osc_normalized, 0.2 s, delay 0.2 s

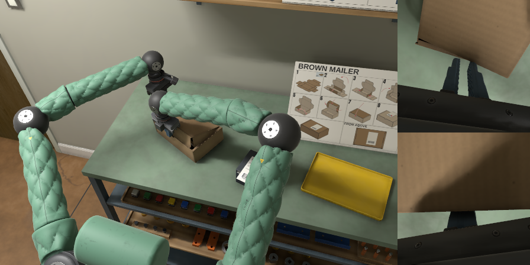R 718 164 1016, 17 3 -99, -37 -93 -9, 0. L 845 229 1063, -2 -11 -99, -93 37 -2, 14. Base. Camera -196 -347 2100, 64 26 -73, 31 -95 -7

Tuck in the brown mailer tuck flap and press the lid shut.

[-0.105, 0.039, 0.132, -0.040, -0.097, 0.001, 0.91, -0.010, 0.008, -0.100, 0.000, 0.000, 0.000, 0.71, 0.000, 0.000, 0.000]
